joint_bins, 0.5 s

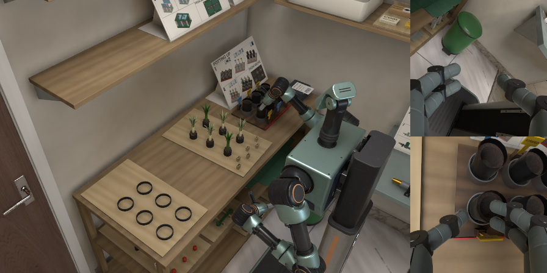R joints 22 36 115 24 -106 90, 551 -414 138, 48 -21 -85, 8 -96 28, 26, tips 0 -21 145, 12 22 146, -12 21 146. L joints -35 6 138 64 -97 55, 207 51 14, -8 -84 -53, -73 -31 60, 44, tips 0 31 145, 12 -30 147, -12 -30 147. Torso joints 609. Base. Camera -242 1081 1409, 46 -58 -67, -78 -62 0

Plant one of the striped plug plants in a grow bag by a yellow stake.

114 114 146 106 129 55 48 128 127 130 128 127 129 128 128 129 128 128 128 128 128 128 90 128 128 128 128 128 128 128 128 128 128 128 128 128
